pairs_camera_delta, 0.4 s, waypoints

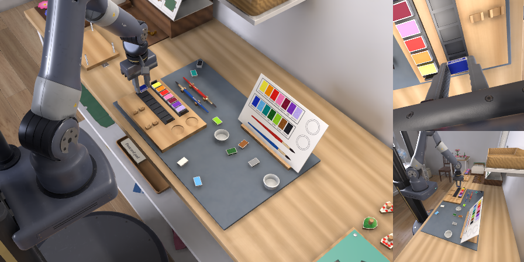R -181 -149 1426, 2 65 76, -78 49 -39, 29. Base. Camera 1056, -1 -65 -76

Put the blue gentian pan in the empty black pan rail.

position x=-3 y=-1 z=+7 rotation rx=+0.4 ry=+0.6 rz=+1.0 grip=-6 | base forward=+0 left=+0 turn_left=+0.0
